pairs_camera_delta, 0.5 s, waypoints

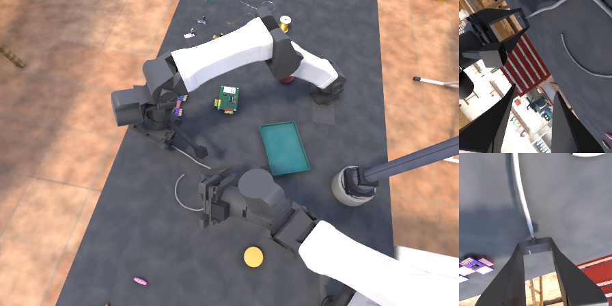R -167 -28 733, -34 29 90, -45 79 -42, 34. L -58 64 617, -86 -19 48, -2 94 34, 48. Camera 697, 6 -42 -91

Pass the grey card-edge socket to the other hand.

R: position x=+24 y=-41 z=-48 rotation rx=-5.4 ry=-1.1 rz=+1.7 grip=-10 | L: position x=-8 y=-43 z=+28 rotation rx=+17.3 ry=-4.7 rz=+2.5 grip=-3
